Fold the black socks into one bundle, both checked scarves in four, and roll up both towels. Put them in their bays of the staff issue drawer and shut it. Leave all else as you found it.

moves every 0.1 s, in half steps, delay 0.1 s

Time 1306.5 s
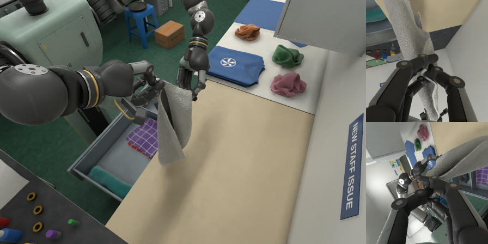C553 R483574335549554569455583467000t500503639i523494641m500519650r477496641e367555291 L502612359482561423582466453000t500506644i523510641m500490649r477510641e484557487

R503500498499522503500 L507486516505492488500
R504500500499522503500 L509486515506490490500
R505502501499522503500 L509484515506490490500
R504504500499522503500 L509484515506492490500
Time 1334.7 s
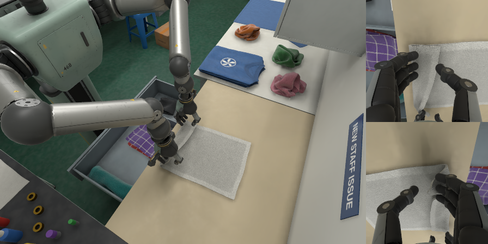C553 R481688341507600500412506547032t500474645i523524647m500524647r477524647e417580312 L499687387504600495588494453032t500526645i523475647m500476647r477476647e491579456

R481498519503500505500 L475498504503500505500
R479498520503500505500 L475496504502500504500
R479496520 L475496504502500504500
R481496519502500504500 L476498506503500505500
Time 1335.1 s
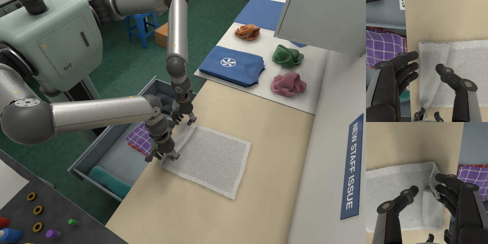C553 R477687346503600502412502547032t500474645i523524647m500524647r477524647e417580312 L494687388501600497588498453032t500526645i523475647m500476647r477476647e491579456

R479496520503498505500 L475498504503500505500
R481498519503500505500 L477498503502500504500
R487498514 L485498501
L494498501501500502500
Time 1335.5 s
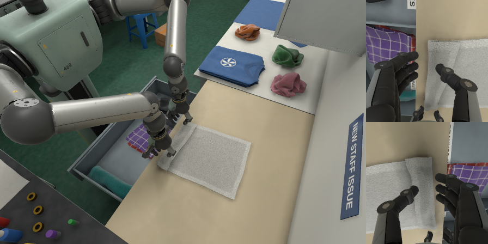C553 R473687349500600503412498547032t500474645i523524647m500524647r477524647e417580312 L489687389498600499588501453032t500526645i523475647m500476647r477476647e491579455

hold
hold
hold
hold
R496504502 L500504500
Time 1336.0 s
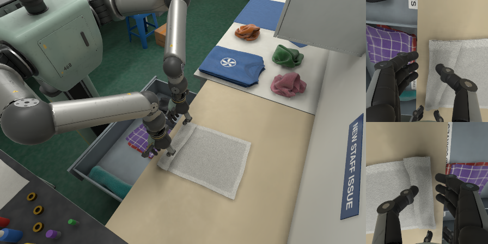C553 R473687350499600503412498547032t500474645i523524647m500524647r477524647e417580312 L489687389497600499588502453032t500526645i523475647m500476647r477476647e491579455

R495510503 L500510500
R492514502 L502512499
R492514502 L502512499
R493512504 L502512499
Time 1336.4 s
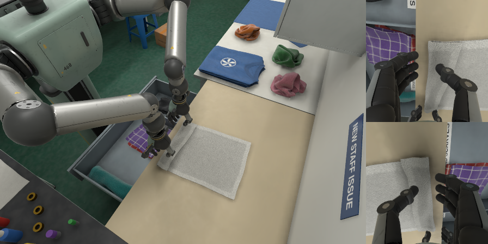C553 R472689350499600503412498547032t500474645i523524647m500524647r477524647e417581312 L490689389497600499588502453032t500526645i523475647m500476647r477476647e491580455

R493512504 L500512500
R493512504 L500512500
R492512502 L500512500
R496510500 L500510500
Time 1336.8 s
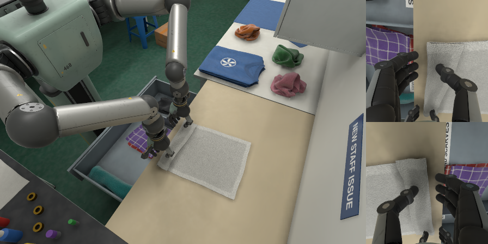C553 R471692351499600503412498547032t500474645i523524647m500524647r477524647e417583312 L490692388497600499588502453032t500526645i523475647m500476647r477476647e491582454

R498508501 L500508500
R498506501e506502508 L498506501
R498506501 L498506501
R498504501 L498506501
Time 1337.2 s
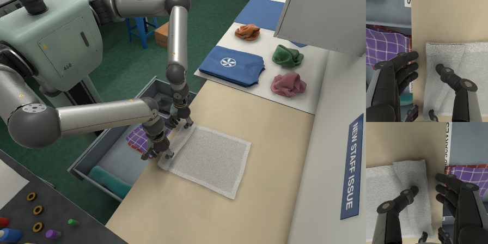C553 R471695351499600503412498547032t500474645i523524647m500524647r477524647e418584312 L491694388497600499588502453032t500526645i523475647m500476647r477476647e491584453

R498506501 L498506501e498500492
R498506501 L498506501
R498506501 L498504501
R498506501 L498506501
